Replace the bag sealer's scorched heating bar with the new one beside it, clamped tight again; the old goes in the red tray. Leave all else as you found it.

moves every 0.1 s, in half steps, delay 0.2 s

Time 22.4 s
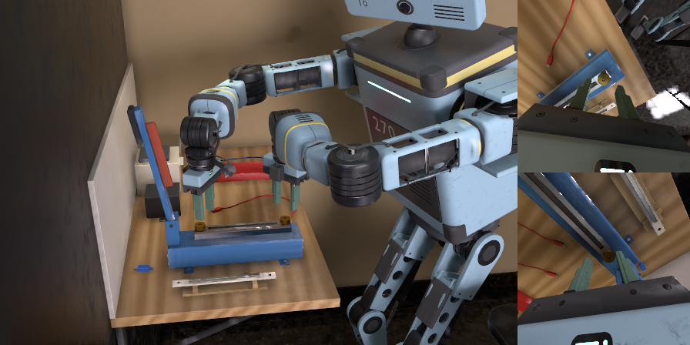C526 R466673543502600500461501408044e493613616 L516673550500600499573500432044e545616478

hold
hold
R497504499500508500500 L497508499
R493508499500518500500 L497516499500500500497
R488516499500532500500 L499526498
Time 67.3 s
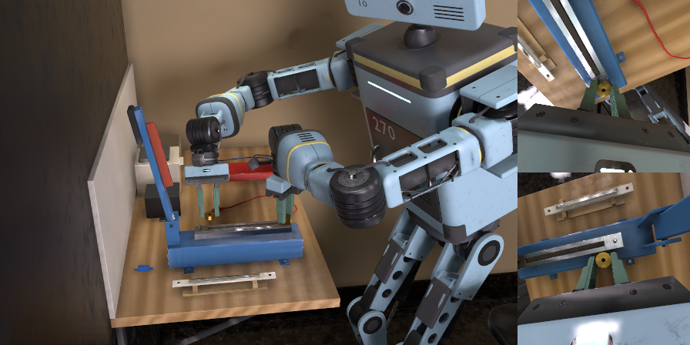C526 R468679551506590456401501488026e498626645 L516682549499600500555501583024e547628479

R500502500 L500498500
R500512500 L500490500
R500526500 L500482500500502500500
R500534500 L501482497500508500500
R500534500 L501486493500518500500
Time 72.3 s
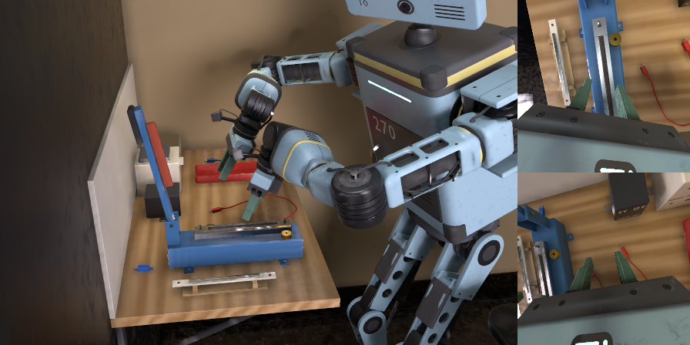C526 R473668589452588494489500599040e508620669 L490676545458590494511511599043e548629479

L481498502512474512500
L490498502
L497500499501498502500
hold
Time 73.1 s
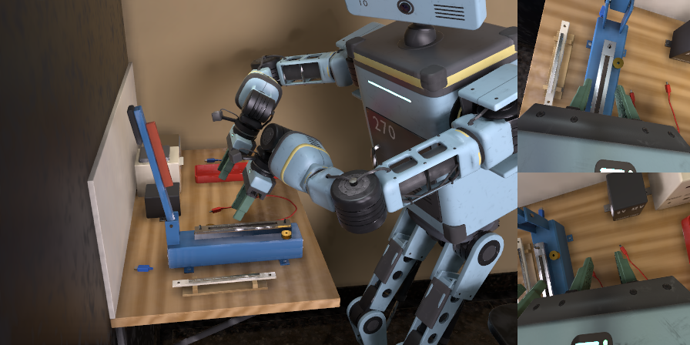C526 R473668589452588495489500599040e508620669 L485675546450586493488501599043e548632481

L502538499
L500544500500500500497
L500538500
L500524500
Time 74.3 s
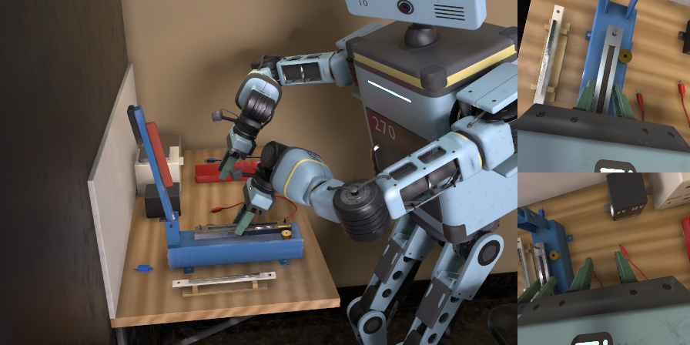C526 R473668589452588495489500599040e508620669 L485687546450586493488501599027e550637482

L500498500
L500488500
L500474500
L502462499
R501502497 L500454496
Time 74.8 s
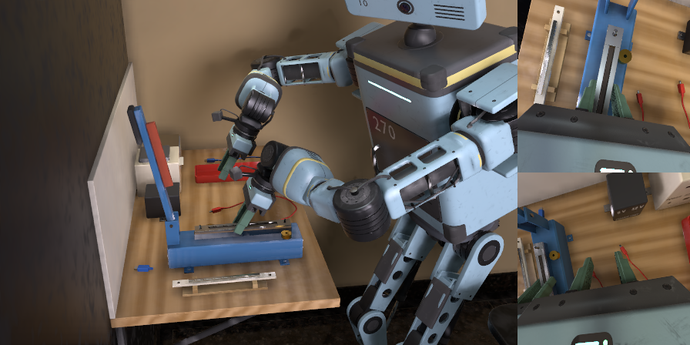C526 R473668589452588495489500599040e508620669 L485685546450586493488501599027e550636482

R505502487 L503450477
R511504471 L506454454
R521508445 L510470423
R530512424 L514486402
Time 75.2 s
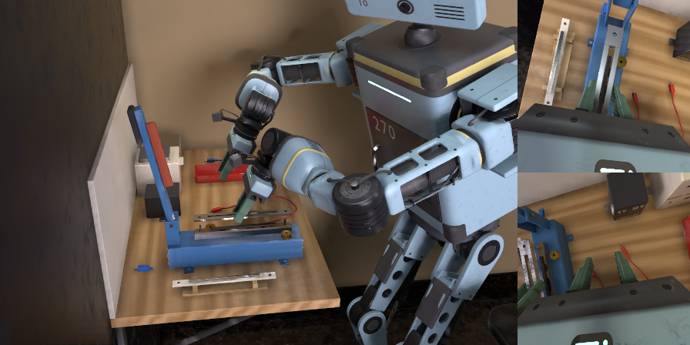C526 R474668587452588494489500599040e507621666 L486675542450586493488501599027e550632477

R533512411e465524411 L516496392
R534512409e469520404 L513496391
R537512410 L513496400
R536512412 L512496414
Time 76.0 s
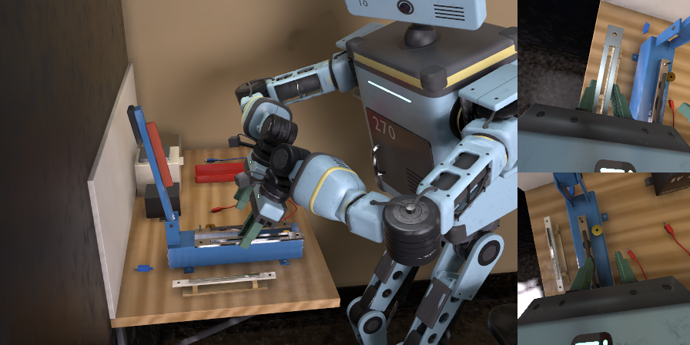C526 R487673552452588495489499599040e497631628 L490671504450587493488501599027e567629449

R506502489 L500500500
hold
hold
hold
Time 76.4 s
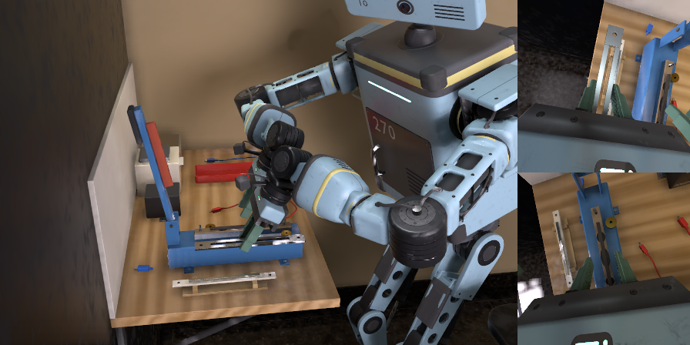C526 R489674547452588495489500599040e497632624 L490671503450587493488501599027e568629448

R500514500
R499528498500500500496
R500540500
R500544500
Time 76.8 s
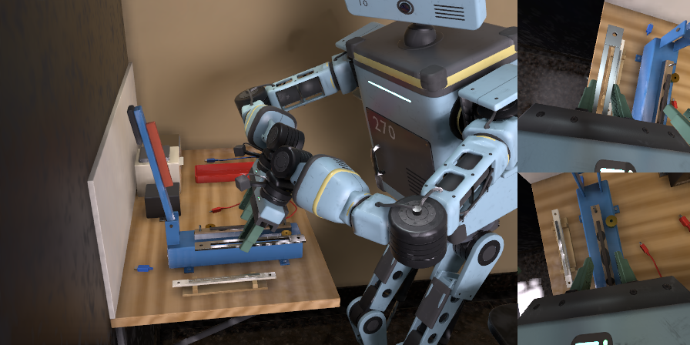C526 R489677547452588495489500599035e498633625 L490671503451587493488501599027e568629448

R500538500e503510503
R500524500
R500512500
R500506500
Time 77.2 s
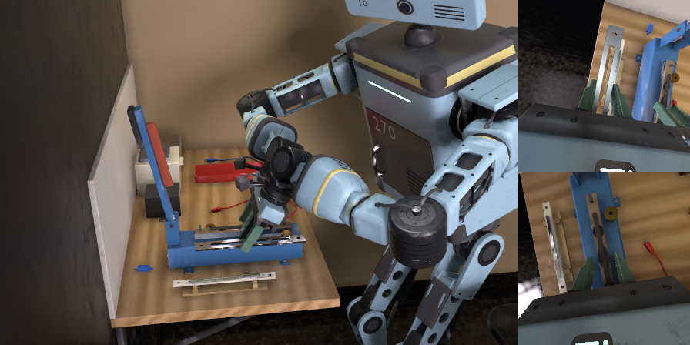C526 R489685547452588495489500599036e499636625 L490671503451587493488501599027e568629448

hold
hold
R500500500500500500464
hold
hold
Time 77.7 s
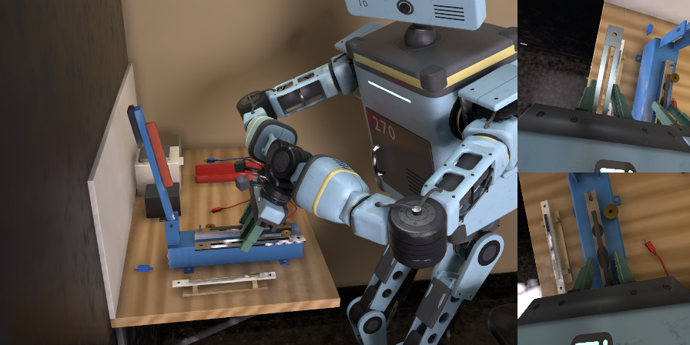C526 R489686547452588495489500599035e499636625 L490671503451587493488501599027e568629448

hold
R500498500
R500488500
R500478500
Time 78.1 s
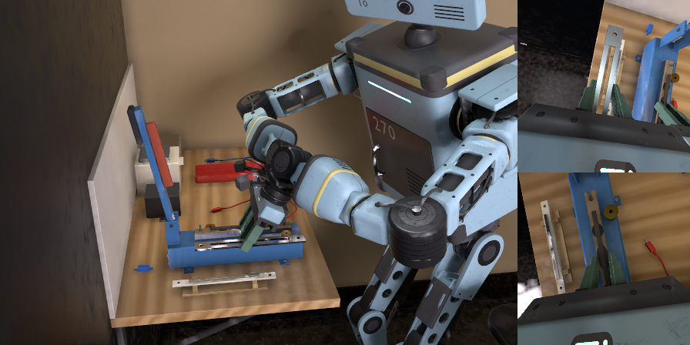C526 R489685547452588495489500599019e499636625 L490671503451587493488501599027e568629448

R500470500
R501464502
R499458512
R498458529
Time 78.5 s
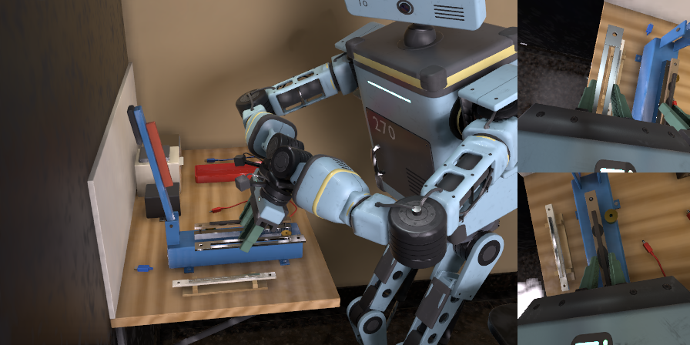C526 R489679547452588495489500599019e498634625 L490671503451587493488501599027e568629448

R496474554
R495492579
R494500595
R492500602e519480607
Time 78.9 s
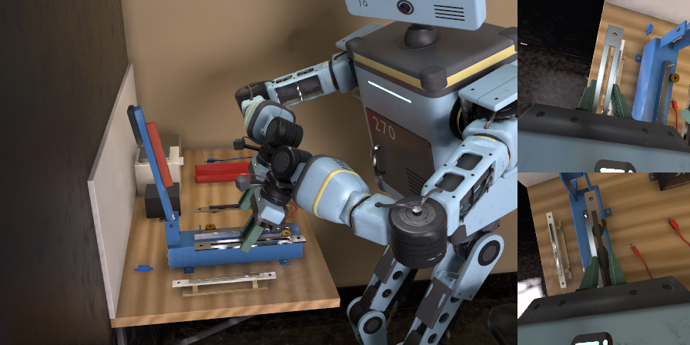C526 R488674555452588495489500599019e497631631 L490671503450587493488501599027e568629448

R493502604e530474612
R494502605e538472612
R494500605e548468610
R494504605e558466608
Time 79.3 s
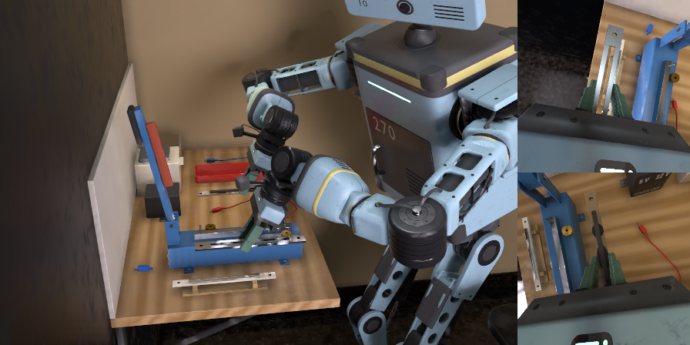C526 R487674580452587495489500599019e505626660 L490671503450587493488501599027e568629448

R491500604e568458604
R494502605
R493502604
R491500604
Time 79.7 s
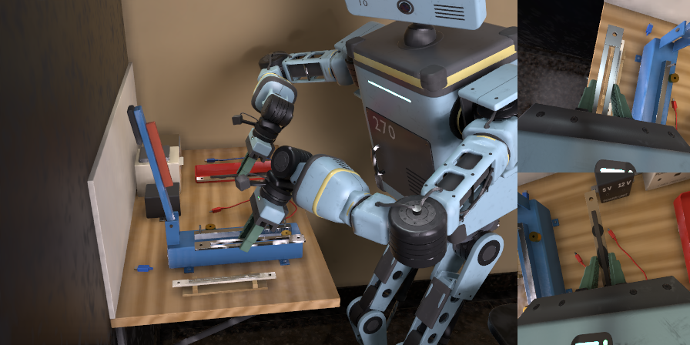C526 R486674600452588495489500599019e515619677 L490671503450587493488501599027e568629448

R493500604500502500500
R493500604
R493502604
R493504604
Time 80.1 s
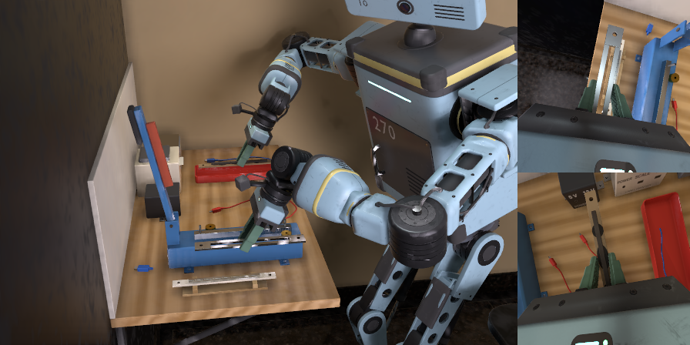C526 R484675626452588495490500599019e539605697 L490671503450587493488501599027e568629448

R494508596e574460524
R495516588
R494530577
R496546570
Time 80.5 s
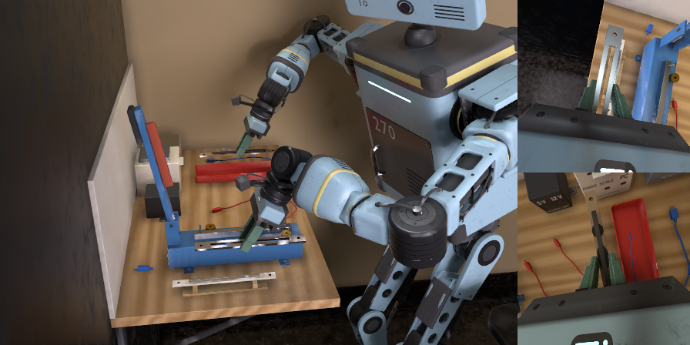C526 R483677647452587494490501599019e555596703 L490671503451587493488501599027e568629448

R496554561
R496552550
R497540534
R499526522
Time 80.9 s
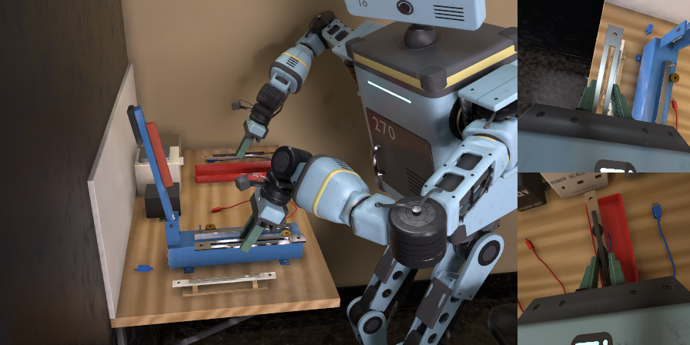C526 R482687660452587495490501600019e557594703 L490671503451587493488501599027e568629448

R500512511
hold
hold
R502510499
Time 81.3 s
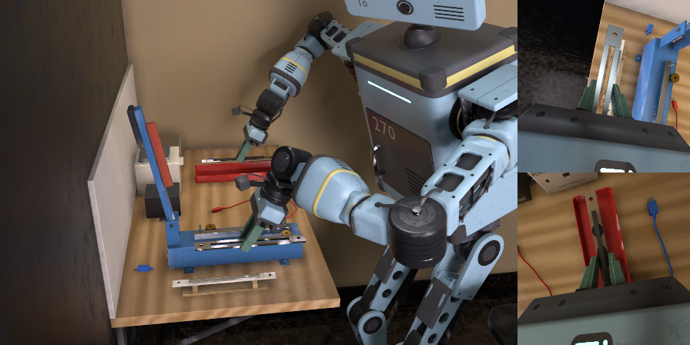C526 R482691663452587495490500600019e556595703 L490671503451587493488501599027e568629448

R501524497
R499536498
R499540498
R502534499
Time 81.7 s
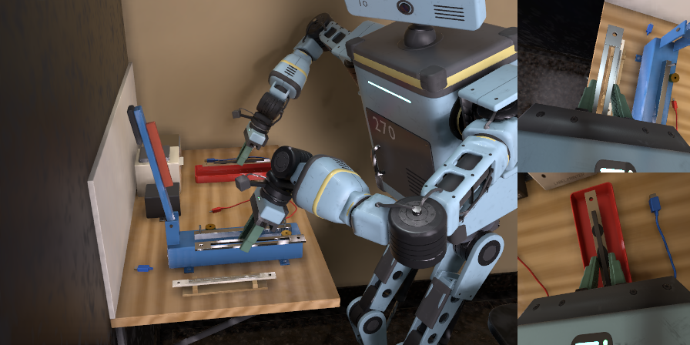C526 R482696663452587495490500600019e554597703 L490671503451587493488501599027e568629448

R502524499
R500516500
R500512500
R500508500
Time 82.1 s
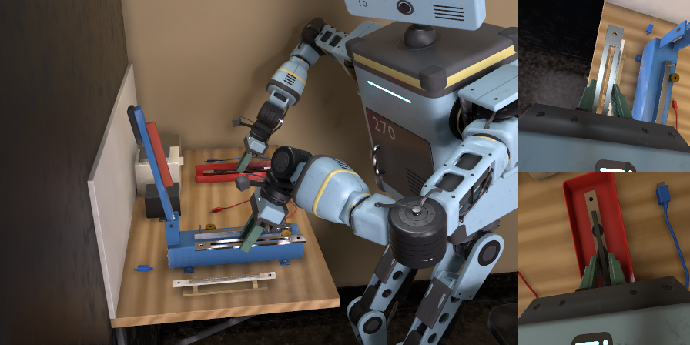C526 R482702663451587495490500600019e551600702 L490671503451587493488501599027e568629448

R500504500500500500513
R500502500
hold
hold
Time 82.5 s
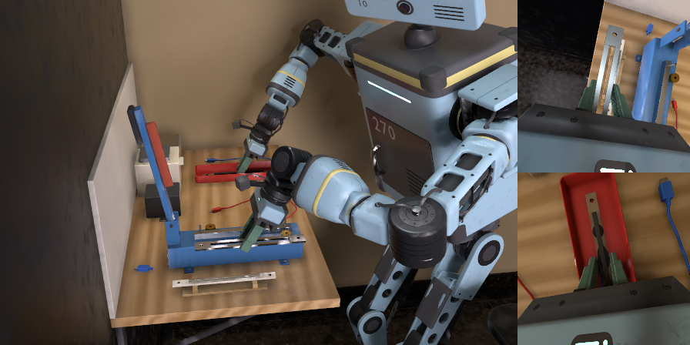C526 R482703663451587495490500600032e550600702 L490671503451587493488501599027e568629448

R500496500
R500482500
R500462500
R501432502500500500503
R501408497500500500504
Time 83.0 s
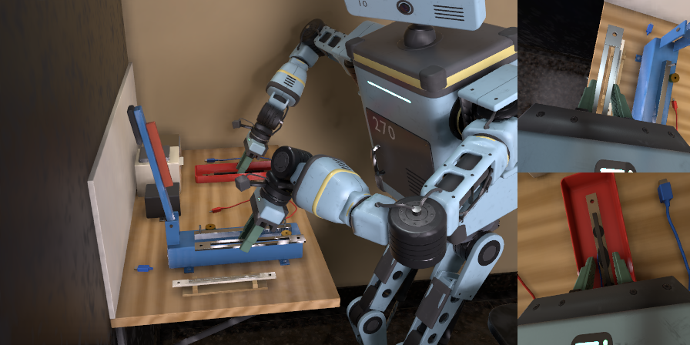C526 R482700663451587495490500600032e552598703 L490671503451587493488501599027e568629448

R501398487
R499406468
R497436438
R495468408
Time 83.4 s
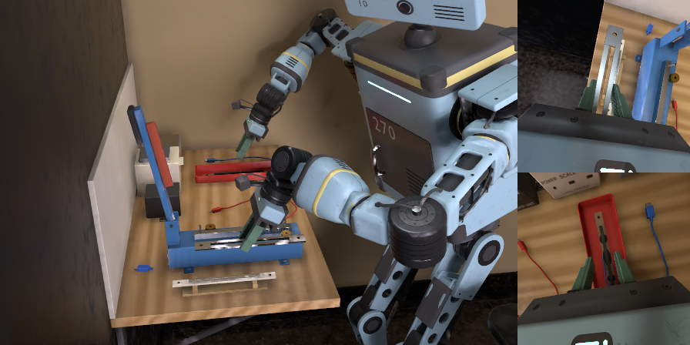C526 R482681661452587495490500600036e560590704 L490671503450587493488501599027e568629448

R493488394
R493496390499500503500
R495500389
R496500388
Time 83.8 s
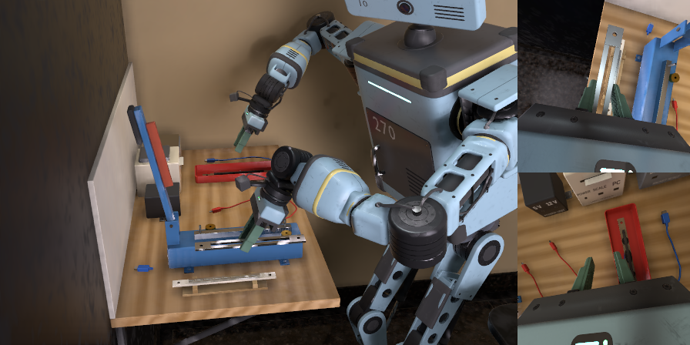C526 R481674641452587495490500600036e548598701 L490671503451587493488501599027e568629448

R496500388
R495500389e406560435
R495500389e407554423
R494500387e412552414
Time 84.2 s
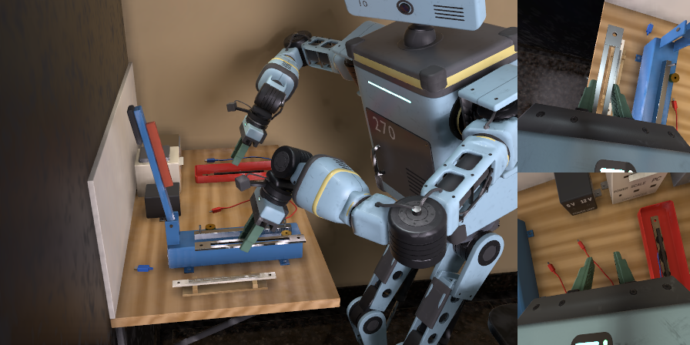C526 R480674620451587495490501599036e533609694 L490671503451587493488501599027e568629448

R496502388500498500500e421550406
R495500389499498503500e431542399
R496500388e440536393
R497500390e449532389
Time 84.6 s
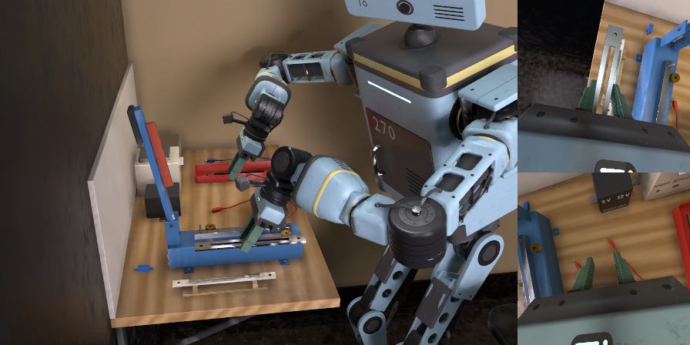C526 R479674595451587494489500599036e513621675 L490671503451587493488501599027e568629448

R496500388e457526388
R495502389e465520386 L501500497
R496498386 L501498482
R496500388 L505500463
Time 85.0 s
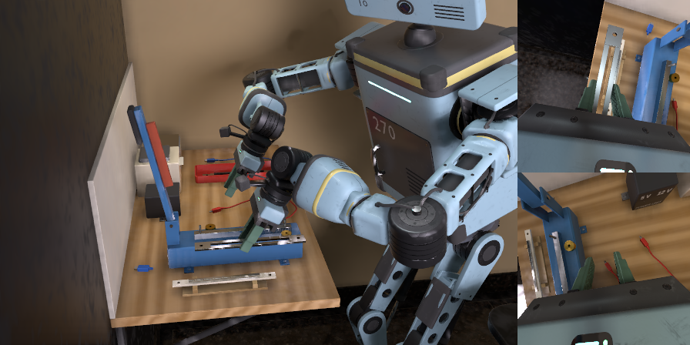C526 R478674568450587494489500599036e499629645 L490671503451587493488501599027e568629448

R496498388499500503500 L510500439
R496500388 L513500420e549484457
R496500388 L511500412e552482455
R495502389 L511498412e552484460
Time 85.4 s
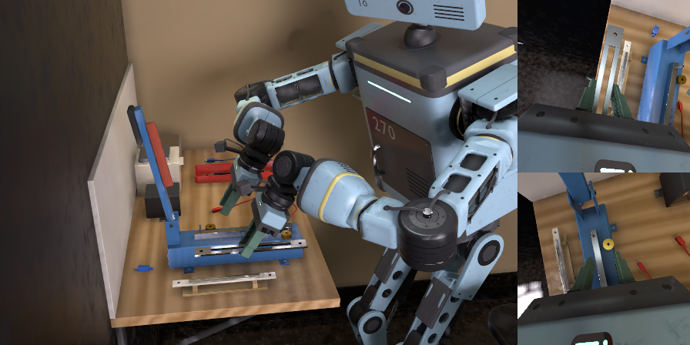C526 R476674546450587494489500599036e497631626 L491671496451587493488501599027e572628444

R496516392501498502500 L513500416
R496530401501498502503 L510498423
R498554431 L507500442
R497570464 L506500464
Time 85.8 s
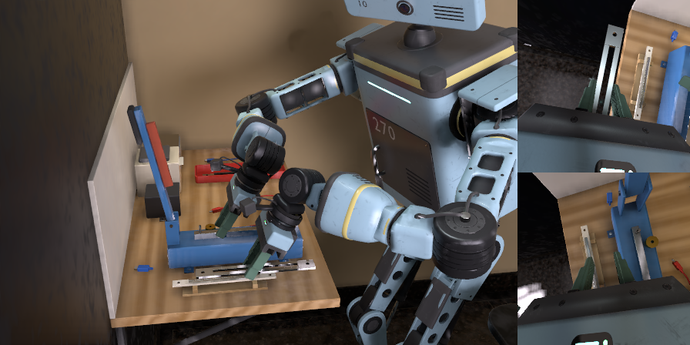C526 R475676519450586495489499599036e501631597 L494671474451587493488501599027e586624434

R498562490 L502500486
R497540499
hold
R500506500 L500500500
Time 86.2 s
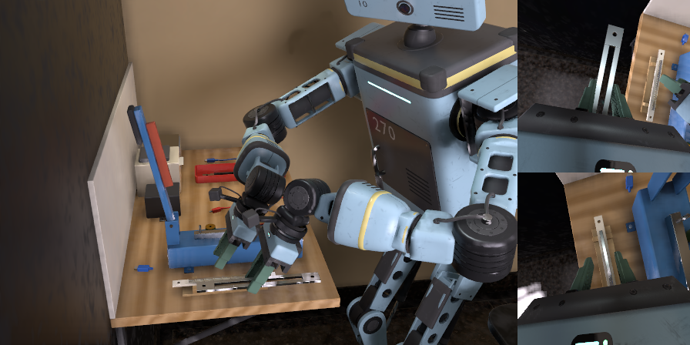C526 R475688512449586495489499599039e505636592 L495671468451587493488501599027e589624432

hold
hold
R501514502
R501528502
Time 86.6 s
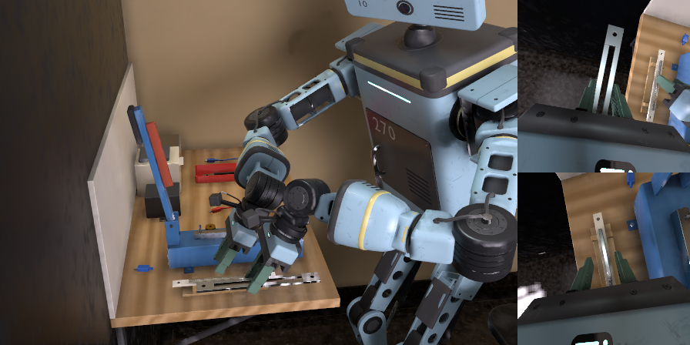C526 R475690512449586494489500599039e505636592 L495671468451587493488501599027e589624432

R500540500
R500544500498500501497
R500536500
R500524500
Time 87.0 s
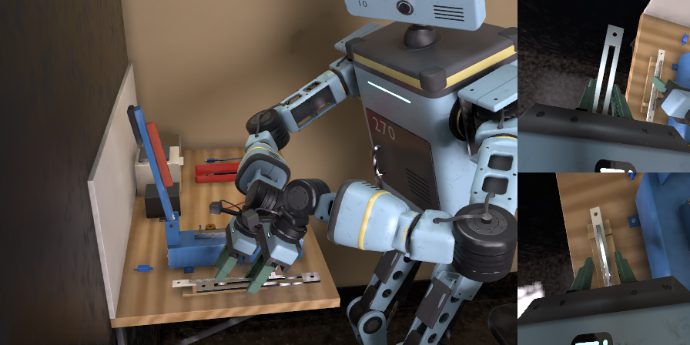C526 R475697512449586494489500599039e507640592 L495671468451587493488501599027e589624432

R500512500
R500506500
hold
hold
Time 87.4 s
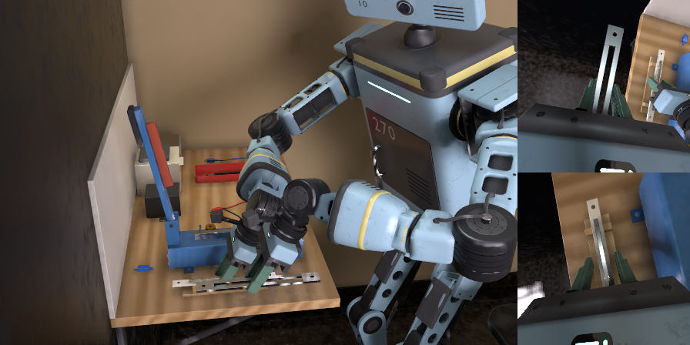C526 R474701512449586494489500599036e508641592 L495671468451587493488501599027e589624432

R500500500500500500464
hold
hold
hold
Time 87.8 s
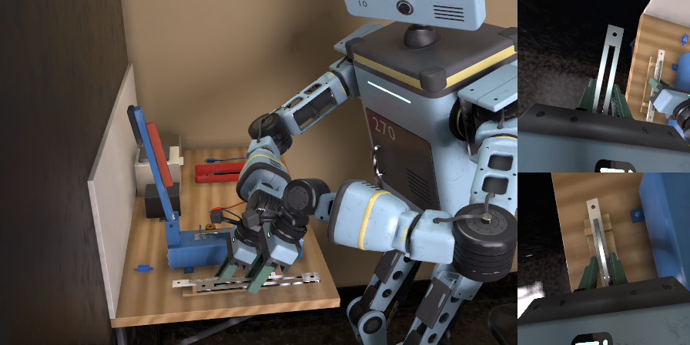C526 R474701512449586494489500599019e508641592 L495671468451587493488501599027e589624432

R501498502
R501488502
R498470501
R502446504
R505426511
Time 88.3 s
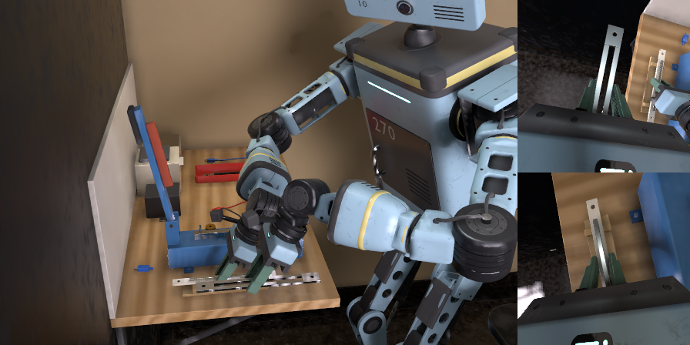C526 R474698512449586494489500599019e507640592 L495671468451587493488501599027e589624432

R507416525e471460528
R510416543
R519440568502500499500
R525468587
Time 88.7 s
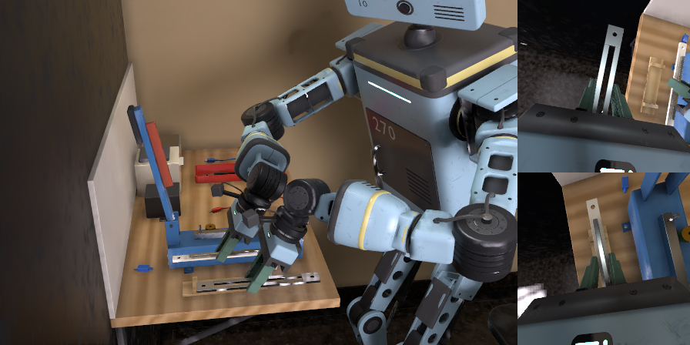C526 R476681518449586493488501599019e501633599 L495671468451587493488501599027e589623432

R527488595
R529498595
R525504581
R518508562
